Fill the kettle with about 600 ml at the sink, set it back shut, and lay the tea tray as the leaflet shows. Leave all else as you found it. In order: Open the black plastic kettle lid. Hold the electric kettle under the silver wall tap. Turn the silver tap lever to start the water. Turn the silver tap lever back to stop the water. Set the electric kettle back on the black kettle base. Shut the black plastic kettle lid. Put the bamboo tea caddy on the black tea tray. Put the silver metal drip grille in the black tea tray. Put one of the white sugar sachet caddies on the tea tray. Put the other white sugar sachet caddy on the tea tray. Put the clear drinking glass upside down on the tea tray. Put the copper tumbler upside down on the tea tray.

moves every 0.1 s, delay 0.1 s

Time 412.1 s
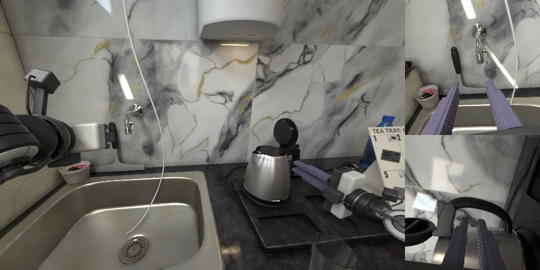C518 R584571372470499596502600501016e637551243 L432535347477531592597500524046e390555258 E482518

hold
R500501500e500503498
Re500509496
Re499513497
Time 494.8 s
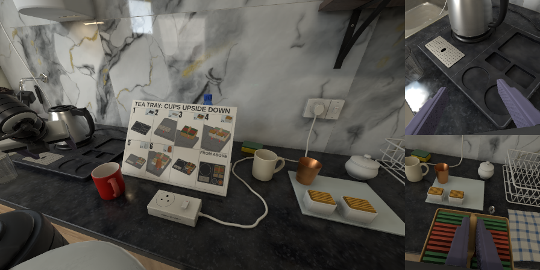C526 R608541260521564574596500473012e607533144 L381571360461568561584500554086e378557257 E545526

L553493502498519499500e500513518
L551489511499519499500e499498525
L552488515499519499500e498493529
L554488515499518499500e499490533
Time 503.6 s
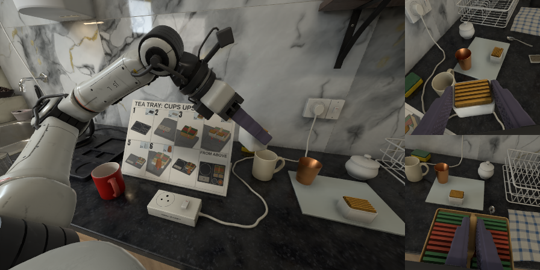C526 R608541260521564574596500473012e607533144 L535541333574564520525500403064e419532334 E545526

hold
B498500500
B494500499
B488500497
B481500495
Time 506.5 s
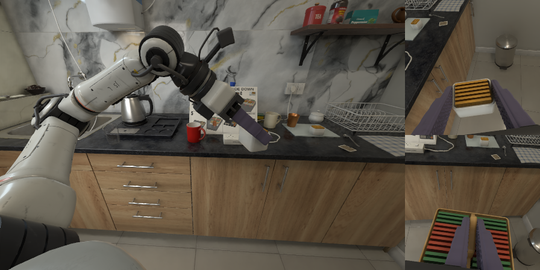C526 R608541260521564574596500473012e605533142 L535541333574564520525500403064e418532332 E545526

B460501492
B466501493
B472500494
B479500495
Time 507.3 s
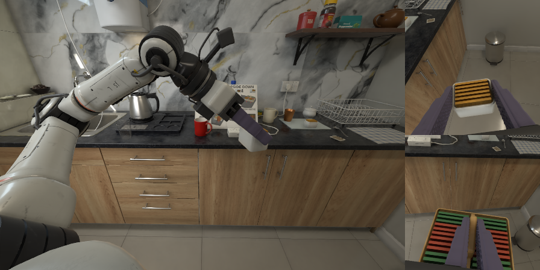C526 R608541260521564574596500473012e607533145 L535541333574564520525500403064e419532334 E545526

B509500513
B515500521
R500500501 L500500501 B521500528
B526501535
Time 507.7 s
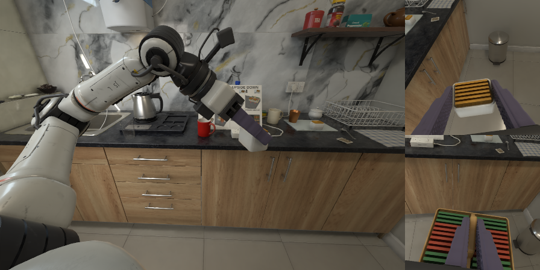C526 R608541260521564574596500473012e609533147 L535541333574564520525500403064e419532334 E545526

R500500501 L500500501 B531501542
L499500501 B535502549
B540502555
B544503561
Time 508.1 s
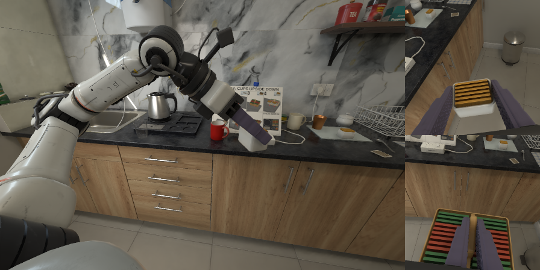C526 R608541260521564574596500473012e607533145 L535541333574564520525500403064e419532334 E545526

R500500501500499500500 B547503566
B550503570
L499500500 B554503573
B556504577
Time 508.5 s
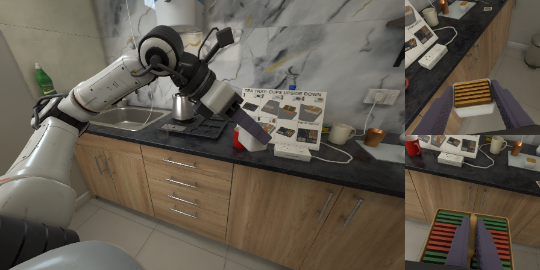C526 R608541260520564574597500474012e607533145 L534541333574564520525500403064e419532334 E545526

R499499501 B557504579
B558505581
B559505582
B560505582
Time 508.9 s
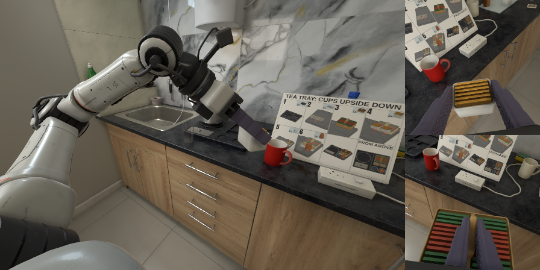C526 R608541260520564574597500474012e611533151 L534541333574564520525500403064e417532334 E545526

L499500501 B559504581
B558504580
B556504578
B554504575
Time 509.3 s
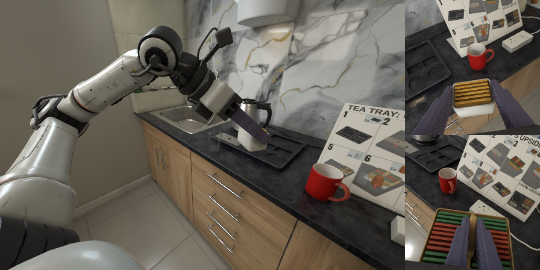C526 R608541260520564574597500474012e611533151 L534541333574564520525500403064e417532334 E545526

B552503571
B549503567
B545503563
B541502557
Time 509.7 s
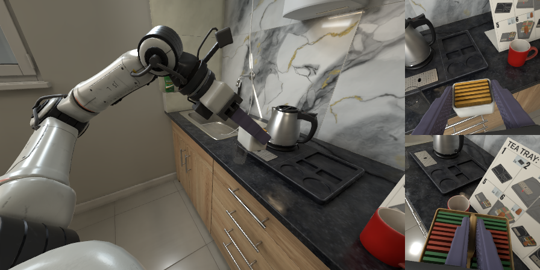C526 R608541260520564574597500474012e610533149 L534541333574564520525500403064e417532334 E545526

R499499499 L500499499 B537501551
B532501545
B527501538
R499499499 B522501531
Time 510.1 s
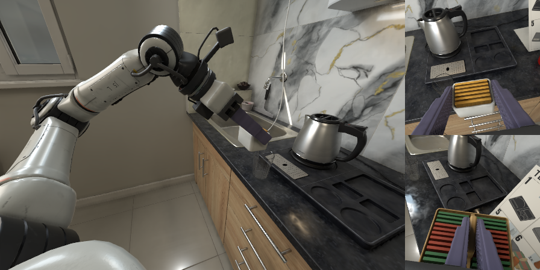C526 R608541260520564574597500474012e607533144 L534541333574564520525500403064e419532334 E545526

B517501523
B512500515
R500499498500501500500 L501500499 B506500508
hold
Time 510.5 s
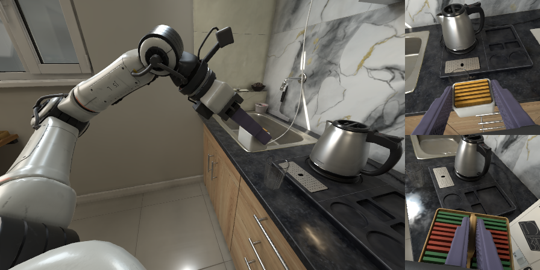C526 R608541260520564574596500474012e607533145 L535541333574564520525500403064e419532334 E545526

hold
L499499500
hold
hold
hold
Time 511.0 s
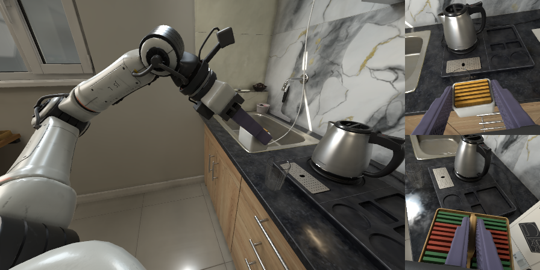C526 R608541260521564574596500473012e607533144 L535541333574564520525500403064e419532334 E545526

E492499
E473499
E446499
E416499
E388498
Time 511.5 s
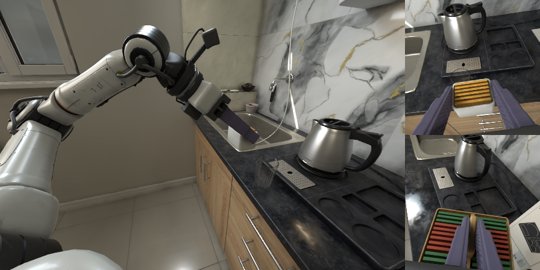C526 R602541274510564576599500487012e617533160 L519541337571564530539500408064e405532321 E537526

E365498
E349497
E341497
E341497
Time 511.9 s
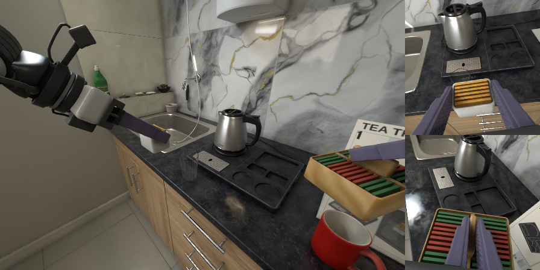C525 R559541323466564569590500544012e635533236 L455541329542564564583500445064e368532252 E503525

E350497
E366498
E390498
E419499
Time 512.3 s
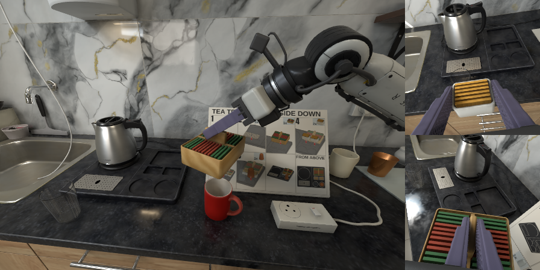C524 R489542339432564535545500589012e602533315 L403541281495564577600500506064e380533168 E466524

E452499
hold
hold
hold
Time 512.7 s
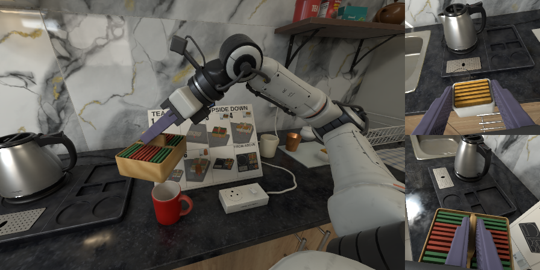C524 R465542333426564519524500597012e580533335 L393542258478564574596500528064e395533143 E454524

hold
hold
hold
R493503502500504500500
R485506505500509500500
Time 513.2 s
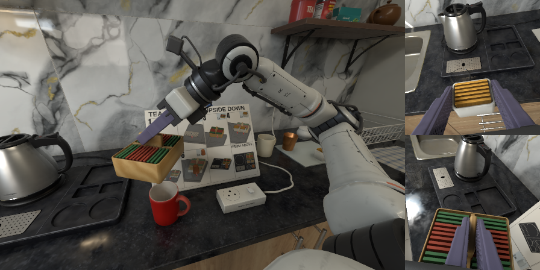C524 R463542334426564520526500596012e578533336 L393541258478564574596500528064e396533142 E454524

R476510507500513500500
R471513509500515500500
R469514510500517500500
R469514511500518501500
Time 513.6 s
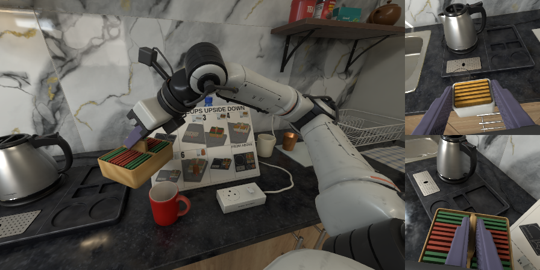C524 R451548337433565536547500588012e563528340 L393542258478564574596500528064e396533142 E454524

R469514510501518501500
R469514510501518500500e450487500
R469514510500518500500e449488496
R470514510500518500500
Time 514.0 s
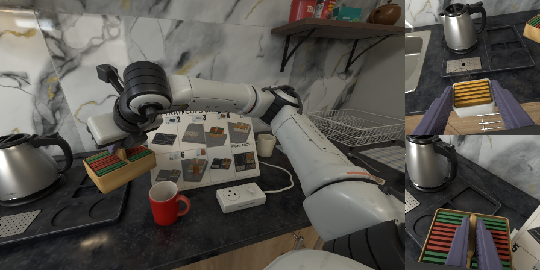C524 R437554342445564553569500572012e541522340 L393541258478564574596500528064e396533142 E454524

R470515509500517500500
R470515509500517501500
R470514509501518501500
R470514508501518500500
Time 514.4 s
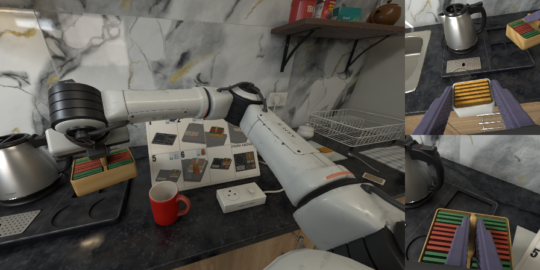C524 R422562346463564567588500548012e518522335 L393541258478564574596500528064e396532142 E454524

R471513508500517500500
R473513508500515501500
R479510506500512501500
R486507504500509500500
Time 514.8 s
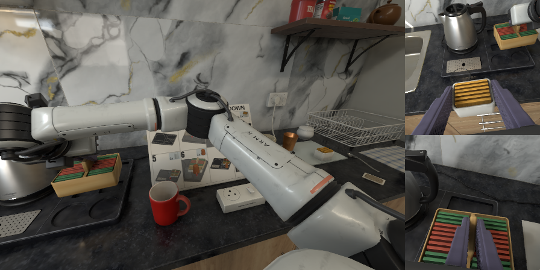C524 R412567349479564573596500528012e499525325 L393541258478564574596500528064e396532142 E454524

R493503502
hold
hold
hold
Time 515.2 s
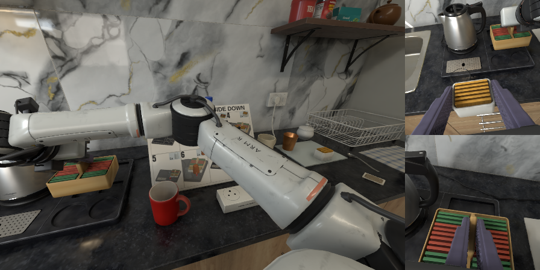C524 R410568350480564574597500526012e496526322 L393541258478564574596500528064e396533142 E454524

R498501510
R495503520
R493504527
R492504529
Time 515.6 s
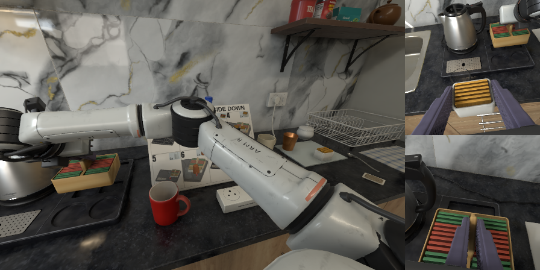C524 R409569357480565574597500526012e495527323 L393541258478564574596500528064e396533142 E454524

R492505529
R492505529501500501500
R492504530
R492505529
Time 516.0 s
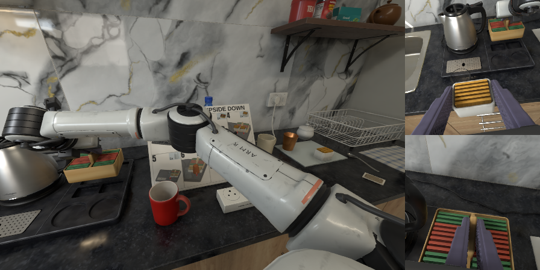C524 R405571371480564574597500526012e493531322 L393541258478564574596500528064e396533142 E454524

R493509524500500500500
R495514517
R496518509
R498518503
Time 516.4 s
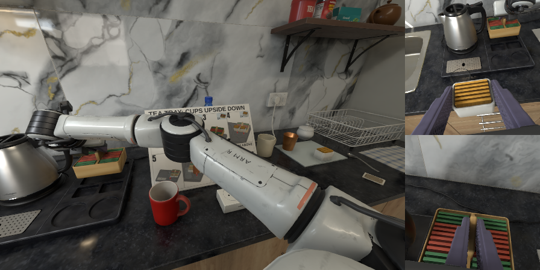C524 R403578379480564574597500525012e491535320 L393541258478564574596500528064e396533142 E454524

R500516499
R500513499
R501511500
R501510500500500500520
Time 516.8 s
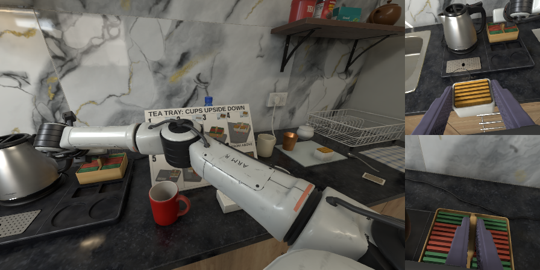C524 R403584379480564574597500526012e491538321 L393541258478564574596500528064e396533142 E454524

R500506500
hold
hold
hold
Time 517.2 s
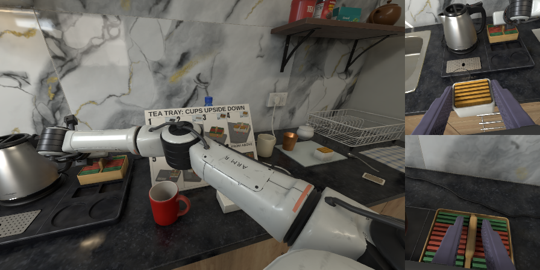C524 R403585379480564574597500526032e491539321 L393541258478564574596500528064e396533142 E454524

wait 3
R501489496
R502478492
R503471488
R505469485
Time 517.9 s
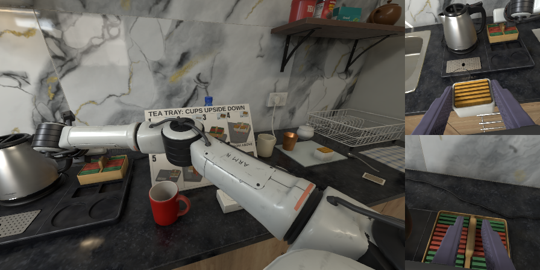C524 R403579377480564574597500526032e492535321 L393541258478564574596500528064e396533142 E454524

R509466483
R515465483500500500503
R527467488
R539470493499500500506e534476519
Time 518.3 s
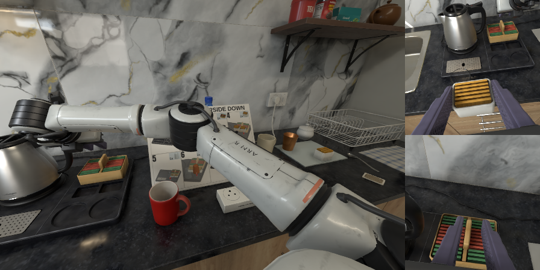C524 R411562369480564574597500526032e499526325 L393541258478564574596500528064e396533142 E454524

R545472496
R547472497499500499500
R546473497
R547474497499500499505
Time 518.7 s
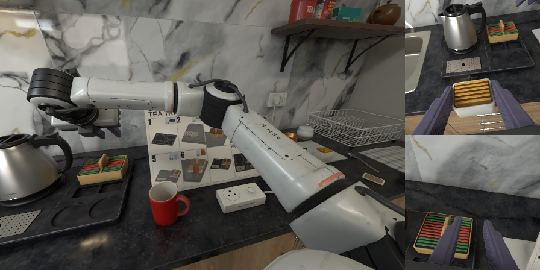C524 R428551367479564574596501527038e517518333 L393542258478564574596500528064e396533142 E454524

R548475498
R549477499499500499503 L501501502
R551481501 L502505511
R552486502499500499503 L504510522
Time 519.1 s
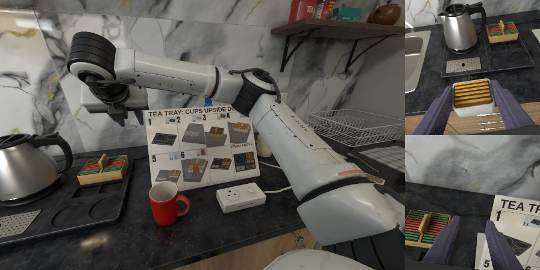C524 R449541366478564573596500528046e536515337 L393542259478564574596500528064e395532144 E454524

R553491504 L505516533
R554494506499500499500 L507520542
R554499507 L508522546
R554504509499500500505 L508522546500501500500
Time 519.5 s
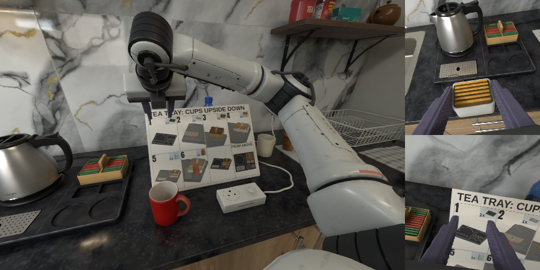C524 R472536368478565573596500529049e558519339 L396550274478564573596500528064e390529159 E454524

R553508510 L508522547e492494542
R552511511499500499503 L508522547
R551514512 L508522547
R550516512500501499503 L508522547
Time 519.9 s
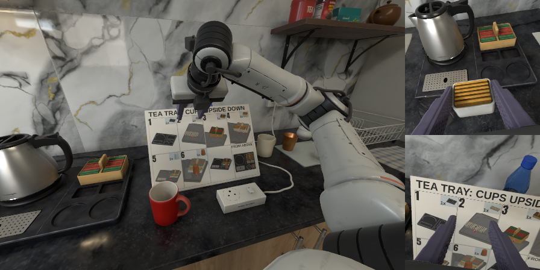C524 R495540372478565572596500529057e580531335 L399560295479565573596500527064e387528179 E454524

R550517512 L508522547501501500500
R551517513 L508522546
R550516513499500500500 L508521545e507506542
R550516512499500500505 L507520543e509506539
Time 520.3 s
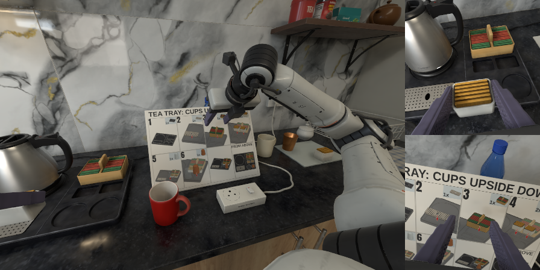C524 R520548378478565572596500529060e598545324 L404571318480565573596500526064e389531199 E454524

R550517512e529534468 L505516534
R550517512 L504511524
R550516512 L502504512
R550516512500500500505 L500501503
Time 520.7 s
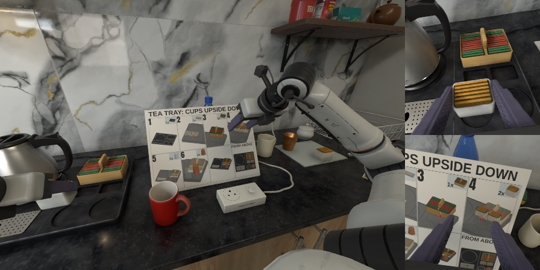C524 R540555383478566572596500529065e610559309 L406576329480565574596500526064e392533209 E454524

R550516512e512525469
R550516512500500499503e509522472
R550516512e506519475
R551516511500500500503e504517478 L500500500500501500500
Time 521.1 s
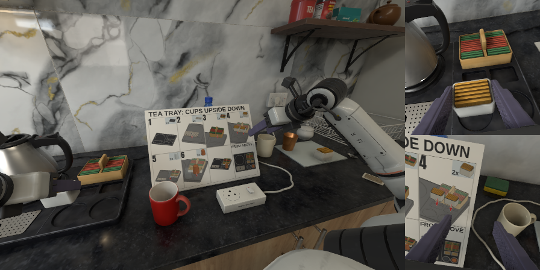C524 R562562388478566572596500530073e614569296 L405576329480564574596500526064e392533209 E454524

R551515510e503514481
R551514510e502511484
R551513509e501508488
R552512508501501500505e501505490
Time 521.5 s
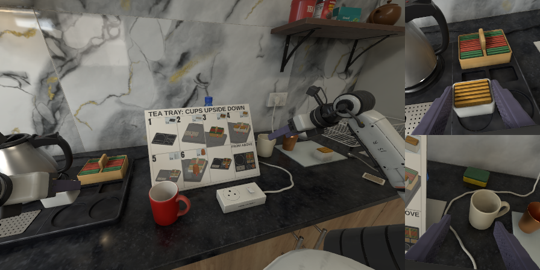C524 R585568393477566572595500530076e615574289 L405576329481564574597500526064e392533209 E454524

R552511508e501502494
R552511507500501499503e500501498
R552510507e500499501
R552509506501501500503e501496503
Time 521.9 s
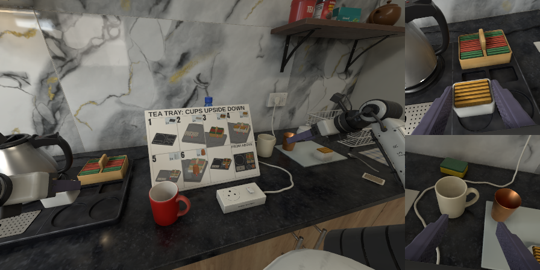C524 R608574396477565572596500530084e615574288 L405576329481564574597500526064e392533209 E454524

R553508506e501493506
R553508505501502499503e501490509
R552508505e500487513
R549508505
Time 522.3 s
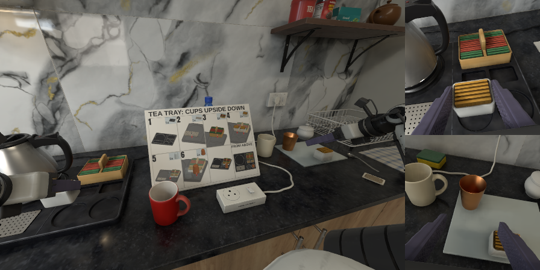C524 R631577399478564573596500529090e615570292 L405576329481564574597500526064e392533209 E454524

R539506505
R527504504
R514501502
hold
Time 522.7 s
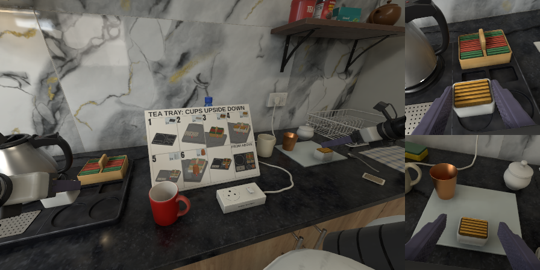C524 R646580400478564573596500528090e615563297 L405576329480564574597500526064e392533209 E454524

R501499501500501500500
hold
hold
R499500500 L498501510
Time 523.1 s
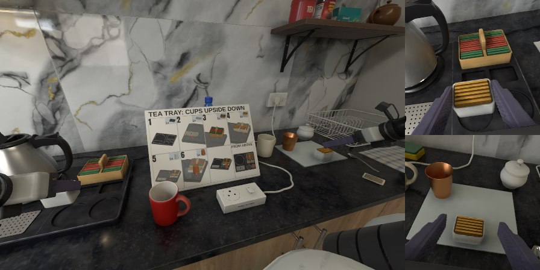C524 R647580400479564574596500528090e615563298 L405576330480564574597500526064e392533209 E454524

L495504520
L494506527
L493506529
L493506530501499501500
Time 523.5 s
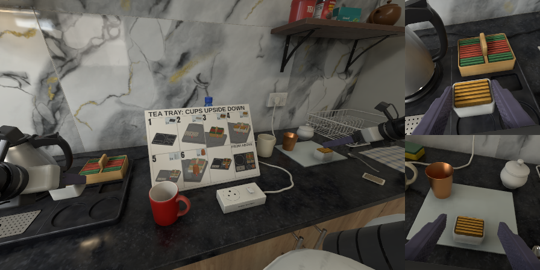C524 R646580400479564574596500528090e615563297 L403579340481565574597500526064e396536218 E454524

R500501500 L493507529
R499507503 L494511525
R497514506 L495515519
R495519508500501500500 L497518510
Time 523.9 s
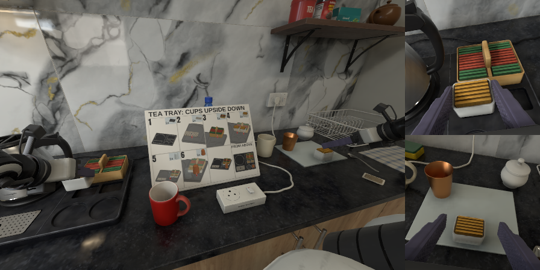C524 R646583402479564574596500528090e615564298 L400583351480564574596500526064e401540227 E454524

R495520509 L499519503
R496518508 L501516500
R497516508 L501514500
R498513508 L500511500
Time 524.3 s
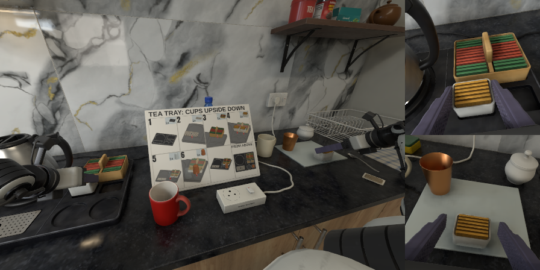C524 R644591406480564574596500527090e613568298 L400591352479564574596500526064e402544228 E454524

R498509506 L500509500
R499505503 L500505499
hold
L500500500
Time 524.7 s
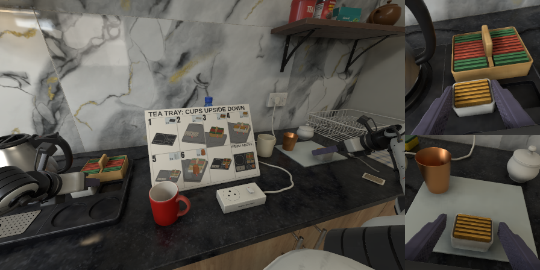C524 R643594407480564574596500527090e613568299 L400593352479564574596500526064e401545228 E454524

R500500500500501500460 L500500500500500500514
R500500500500501500460
R500500500500500500460
R500500500500500500460
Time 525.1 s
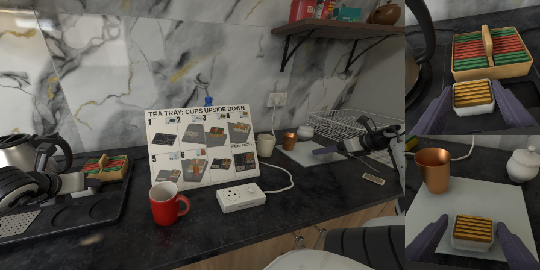C524 R643594407480564574597500526064e613568299 L400593352479564574596500526078e401545228 E454524

R500500500500500500460
R500500500500500500490
R500500500500500500490
R500500500500500500490
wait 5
R500488500e499497504 L501490497e498490497
R499475500 L503479492
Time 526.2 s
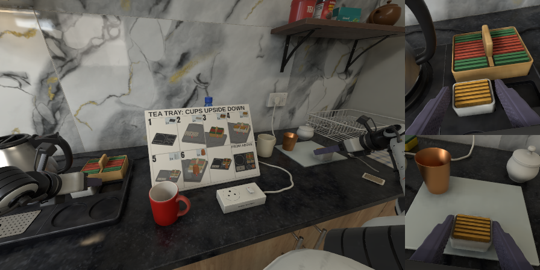C524 R644592407480564574597500526064e613568299 L400592351479564574596500526078e401543227 E454524

R491465498500498500500 L503471488
R481462495500497500500 L503469485
R468465492500495500500 L502468479
R458470489500493500500e502506491 L498470472
